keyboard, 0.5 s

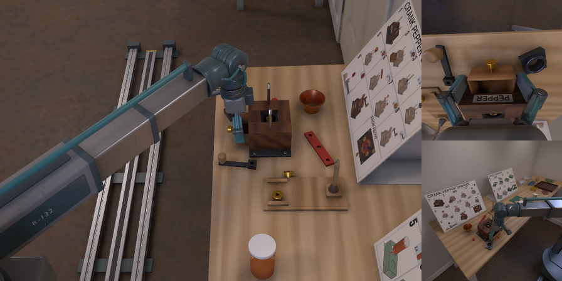R 5 1060 1037, 9 100 0, 3 0 100, 96. Camera 1096, -5 73 68, 100 7 0

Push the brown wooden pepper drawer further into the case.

> a24 r4 l2
